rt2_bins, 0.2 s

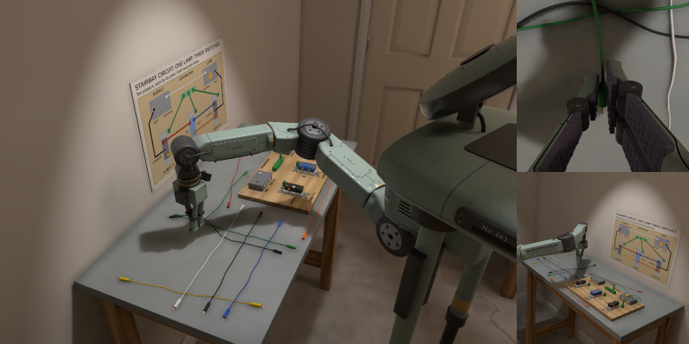R 700 340 53, 0 0 -100, -93 -36 0, 7. Base. Camera -180 715 823, 69 -48 -54, -58 -81 -2

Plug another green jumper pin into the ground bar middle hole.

0 128 128 130 128 128 128 255 128 128 128
